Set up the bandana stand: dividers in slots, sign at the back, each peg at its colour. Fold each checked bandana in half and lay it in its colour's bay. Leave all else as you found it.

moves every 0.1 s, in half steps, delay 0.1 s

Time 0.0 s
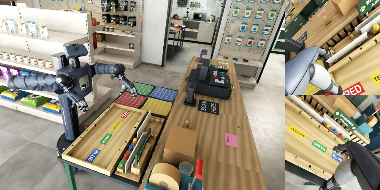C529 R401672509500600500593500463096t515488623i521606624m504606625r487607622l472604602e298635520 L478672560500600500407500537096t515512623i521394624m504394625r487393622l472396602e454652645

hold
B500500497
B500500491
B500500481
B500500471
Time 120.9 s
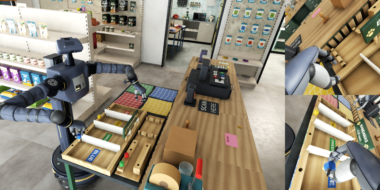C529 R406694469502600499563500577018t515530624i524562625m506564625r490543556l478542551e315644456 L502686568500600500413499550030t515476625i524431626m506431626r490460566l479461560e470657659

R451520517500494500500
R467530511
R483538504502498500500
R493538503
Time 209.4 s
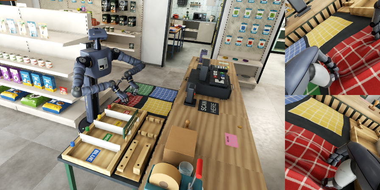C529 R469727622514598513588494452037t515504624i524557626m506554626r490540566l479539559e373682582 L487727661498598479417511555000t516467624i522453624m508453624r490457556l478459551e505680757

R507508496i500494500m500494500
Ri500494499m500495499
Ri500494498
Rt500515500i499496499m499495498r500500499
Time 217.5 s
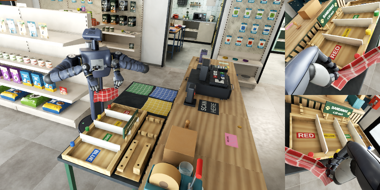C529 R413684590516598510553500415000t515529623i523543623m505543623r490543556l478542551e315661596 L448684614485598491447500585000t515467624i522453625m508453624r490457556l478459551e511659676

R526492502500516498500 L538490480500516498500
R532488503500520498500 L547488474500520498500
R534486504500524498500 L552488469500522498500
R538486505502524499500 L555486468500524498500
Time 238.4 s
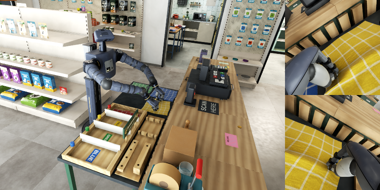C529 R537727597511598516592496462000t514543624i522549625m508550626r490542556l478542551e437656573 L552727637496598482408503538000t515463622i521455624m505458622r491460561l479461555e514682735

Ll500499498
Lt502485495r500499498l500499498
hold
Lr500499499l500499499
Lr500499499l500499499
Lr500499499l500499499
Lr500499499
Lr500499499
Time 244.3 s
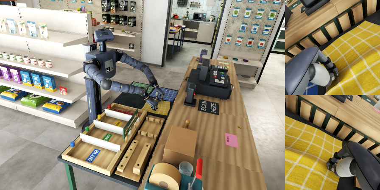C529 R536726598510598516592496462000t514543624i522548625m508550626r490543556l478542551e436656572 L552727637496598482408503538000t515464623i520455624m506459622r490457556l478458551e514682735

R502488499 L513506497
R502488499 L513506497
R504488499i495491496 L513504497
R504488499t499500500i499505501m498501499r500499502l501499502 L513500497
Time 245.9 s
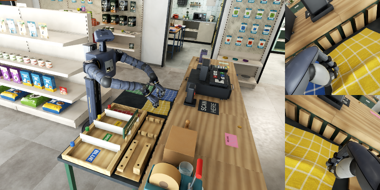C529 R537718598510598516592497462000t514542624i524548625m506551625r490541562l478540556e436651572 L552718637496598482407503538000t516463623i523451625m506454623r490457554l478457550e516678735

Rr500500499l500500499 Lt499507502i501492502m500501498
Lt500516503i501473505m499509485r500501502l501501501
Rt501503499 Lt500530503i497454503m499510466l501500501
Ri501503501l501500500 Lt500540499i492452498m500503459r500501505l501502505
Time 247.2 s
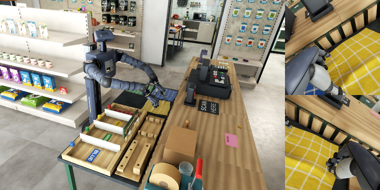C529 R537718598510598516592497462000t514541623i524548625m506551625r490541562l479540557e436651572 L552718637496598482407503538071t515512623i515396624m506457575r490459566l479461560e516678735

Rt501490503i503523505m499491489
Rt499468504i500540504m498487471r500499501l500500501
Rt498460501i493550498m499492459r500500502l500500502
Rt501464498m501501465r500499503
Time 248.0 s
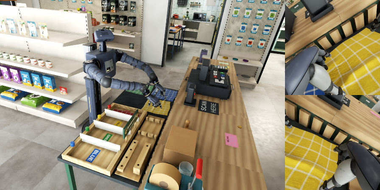C529 R537718598510598516592497462071t515488623i517605624m506543575r490540566l479539559e436651572 L552718637496598482407503538071t515512623i515396624m506457575r490459566l479461560e516678735

Rt501500500i499501499
hold
hold
hold
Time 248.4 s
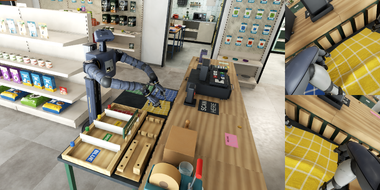C529 R537718598510598516592497462070t515488623i516602625m506544575r490541566l479539559e436651572 L552718637496598482407503538071t515512623i515396624m506457575r490459566l479461560e516678735

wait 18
Rt500504501i500499500 Lt500496501i500502500
R500502500t500516501i500491500 L498502500t500485501i500510501
R500504500t500517501i500490500 L498504500t500484501i500512501
R500506500t500514500i500492499 L496506501t500487500i500510500
R500504500i499491499 Lt500489500i500510499
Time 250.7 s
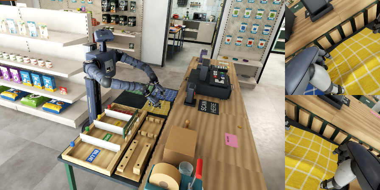C529 R537719597510598516592497462052t516501624i515592626m506544575r490541566l479539559e436651572 L552719637496598482407503538053t515500624i515406626m506457575r490459566l479461560e516678735

R500504500t499505500i499495500 L498504501500498500500i500509500
R500504500500498500500i500499500 L498504501t500493500i500503500m500500499
R500506500t500509500i501495500m500500499r500500499 L496506501t501487499i501509500m500500497r500500498l500499498e502496500
R500504500t500501500i500499500r499500500 L498506501t500497500i500504500m500500499r500501500l501500500
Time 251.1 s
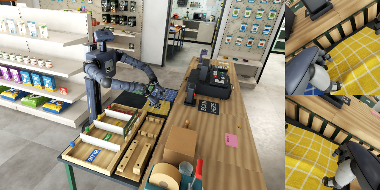C529 R537720597510598516593497463041t515509624i515586625m506544575r490541566l479539559e436652572 L552720638496598482407503537037t515489624i515416625m506457575r490459566l479461560e516679736

R500504500t500507500i500492500m500500499r500500499l500500499 L498504501500498502500t501491499i501513499m500500498r500500499l501500498
R500504500502498500500t500497500i500501500m500500501r500499500l500499500 L498504501t500507501i500497500m500500501r500500502l500500501
R500504500m500500501 L498504500r500500501
R500504500r500500501 L498506500m500500502l500500501
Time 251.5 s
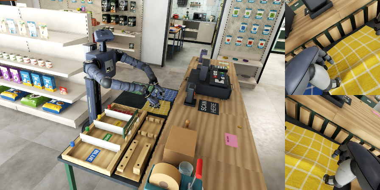C529 R537721598510598517593497463033t515514624i515580625m506544574r490540566l478539559e436653572 L551721638495598482407502536026t516481624i516425625m506457573r490460565l479461558e516679736

R500506500500500502500 L496506501
R500508500 L496506501
R498508500 L500508502502498500500
R498510500 L500512500
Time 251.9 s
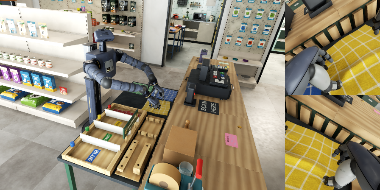C529 R537722598509598517593498464039t515510624i515584625m506544575r490540566l478538559e437653573 L550722638496598482407502536036t515489625i515418625m506457574r490460566l479461559e515679736

R500514500 L498512500500500500500
R500514500 L498514500
R500512500 L500514502
R500512500 L500514500
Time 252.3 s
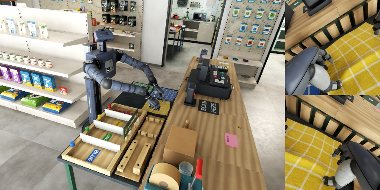C529 R537725598509598517593498464039t515510624i515584625m506544575r490540566l478538559e437655573 L550725638495598482407502536036t515489625i515418625m506457574r490460566l479461559e515680736

R500514500 L500512500
R500512500 L500510500
R500508500 L500508500
hold
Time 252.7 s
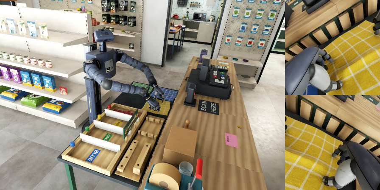C529 R537727597509598517593498464039t515510624i515584625m506544575r490540566l478538559e437656573 L550727638496598482407502536037t515489625i515418625m506457574r490460566l479461559e514681736

L500508500
Lt499500499
hold
Rt500505500i500496500 Lt500494500i500504500
Rt500506500i500495500 L500506500t500494500i500505500
Ri500495500 L500504500t500495500i500505500
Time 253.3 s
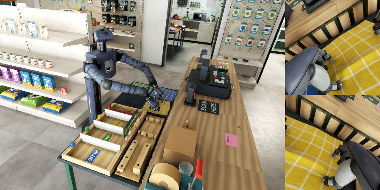C529 R537727597509598517593498464038t515510624i515583625m506544575r490540566l478538559e437656573 L550727638495598482407502536036t515489624i515419625m506457574r490460566l479461559e514682735

Ri500495500 Lt500495500i500505500
Ri500495500 Li500505500
Ri500495500 Lt500495500i500505500
Rt500501500i500495500 Lt500499500i499505500
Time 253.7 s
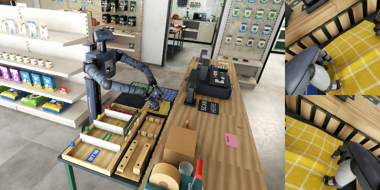C529 R537727598508598517593498464034t515511624i515576625m506544575r490540566l478538559e437656573 L550727638495598482407502536031t515487624i515425625m506457574r490460566l479461559e514682736

Ri500495500 Lt500499500i499505500
Ri500495500 Lt500499500i500505500
Rt500501500i500495500 Lt500499500i500506500
Ri500495500 Lt500499500i500506500
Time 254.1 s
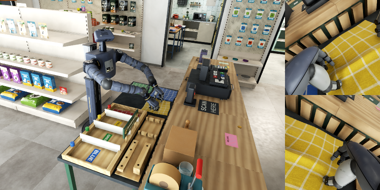C529 R537727597508598517593498464031t515511624i515570625m506544575r490540566l478538559e437656573 L550727638495598482407502536029t515488624i515431626m506457574r490460566l479461559e514682736

Ri500495500 Li500506500
Ri500495500 Li500506500
Ri500495500 Li501506500
Ri500495500 Li501506500
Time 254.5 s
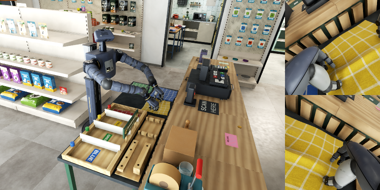C529 R537727597509598517593498464029t515510624i516564626m506544575r490540566l478538559e437656573 L550727638495598482407502536026t515488624i515438626m506457574r490460566l479461559e514682736

Ri500495500 Li501506500
Ri500495500 Li501506500
Ri501494500 Li501506499
Ri501494500 Li501506499
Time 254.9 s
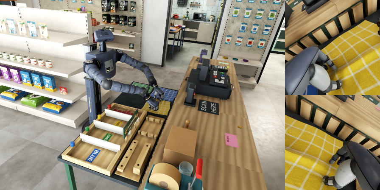C529 R537727597509598517593498464026t515510624i516558626m506544575r490540566l478538559e437656573 L550727638495598482407502536022t515488624i516445626m506457574r490460566l479461559e514682736

Ri501494499 Li500505499
Ri501494499 Li500504499
Ri501495499 Lt500493500i500501500
Lt500486499i501507498m500500498r500500499l500500499
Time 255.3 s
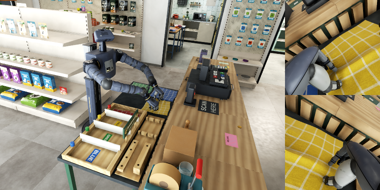C529 R537727597509598517593498464022t515510624i517551625m506544575r490540566l478538559e437656573 L550727638495598482407502536019t515488624i517451625m506457574r490460566l479461559e514682736

Rt500507500m500500499l501501500 Lt501477497i503514494m500500497r500500497l500500497
Rt501514499i501493497m500500498r500500498l501501499 Lt502472494i504520489m500500497l501500497
Rt501522497i502487494m500500497r500500497l501500497 Lt501478495m500500497r500500497
Rt502528495i503483491m500500497r500500497l500500497 Lm500500497r500500497l501499498
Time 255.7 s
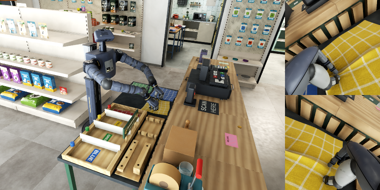C529 R537727598508598517593498464018t515512624i518547624m506544574r490540566l479539559e437656573 L550727638495598482407502536000t516474623i519460621m506457572r490460563l479461557e514682736

Rt501520496i502487493m500500497r500500497 Lt501482495m501500497l501500498
Ri502489494m500500497r500500497l501500498 Li503514492m501500497r500500497l500500498
Rt501516496m500500497r500500497l501501498 Lm500500497r500500497l500500498
Rt501519495i502488493m500500497r500500497l501501498 Lm500500497l500500498
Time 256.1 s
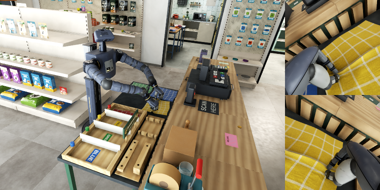C529 R537727598509598517593498464001t516525623i519539621m506544570r490540562l479539556e437656573 L550727638495598482407502536000t515472623i518459622m507457568r490460561l479461555e514682736

R500502500m500500497r500500497l500500498 L502500500m500500497r500499498l500499498
R500494500t501520495m500500497l500500498 L502494500
R500490498t501518496i502491495 L502490500t501485496i502512494
R500492498t501507499i499508502m500500503r500500502l500500501 Lt501493498i500497500m500500503r500501502l500500502
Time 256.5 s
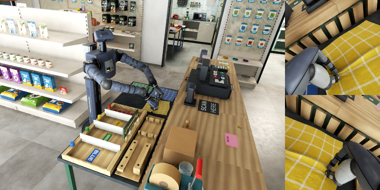C529 R537727598509598517593498464000t515527623i519539621m506544566r490540559l479540553e437656573 L550727638495598482407502536000t515472623i518459622m507457564r491459558l479460552e514682736

R500496500t500493500i497525504m500500506r499501505l500499505 Lt500503501i497477504m500499507r500501504l500501503
Rt500486501i497535504m500500506l500499505 L500498498t500507501i497470504m500499508r499500508l500501507
Rt499484501i497532502m500500506r500500504 Li497472502m500500506r499499505l500501505
Rt500491501i499518500m500500503r500500502l500500502 L500500500500500502500i499486500m500500502r500499504
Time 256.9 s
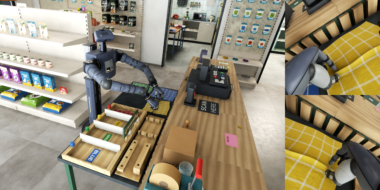C529 R537726597509598517593498464015t515523624i516562625m507544571r490540563l479539557e437656573 L550726638495598482407502536011t515474624i516440625m507456570r490460562l479461556e515681736

Rt500497500m500500502r500500502l500500502 L500500500m499500502l500500501
R500498500 Li499500500r500500501
Rr500500501 Li500501500m500500501
R500500500500500502500
